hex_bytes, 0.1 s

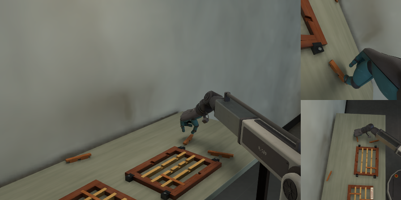R 183 626 1497, 6 94 34, -94 -6 34, 13, tips 15 25 122, 15 70 123, 6 36 87, -8 31 78, -18 32 70. Base. Camera 687, 0 30 95, 100 0 0

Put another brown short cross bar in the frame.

7B77E18468167F3844DC4800800800800800800800800800800800800800800800800800800
